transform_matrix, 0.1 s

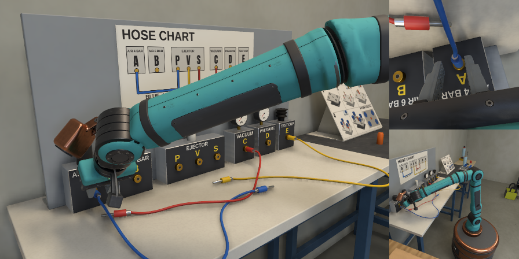R 710 415 64, 71 -3 -71, 4 100 0, 32. Camera 51 640 350, 77 -59 -22, -61 -79 -2
matrix: -0.706 0.041 0.708 0.710 0.026 0.999 -0.031 0.415 -0.708 -0.003 -0.706 0.064; gripper: 0.032

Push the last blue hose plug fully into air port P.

matrix: -0.679 0.281 0.678 0.653 0.196 0.960 -0.202 0.381 -0.708 -0.004 -0.706 0.096
